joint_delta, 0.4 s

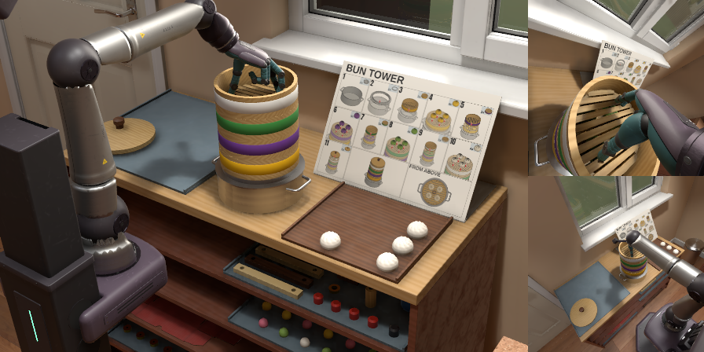R joints -6 0 -9 90 -28 64 49, 500 -90 278, -2 -2 -100, 70 -71 0, 96, tips 15 -10 123, 24 103 125, 6 104 125, -10 40 67, -21 39 63. Torso joints 500. Base. Camera -808 -1115 1045, 68 52 -52, 59 -81 -5

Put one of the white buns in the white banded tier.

R529513475420544538403472t500514501i500486500m500481500r500500499l500500498 B500500500
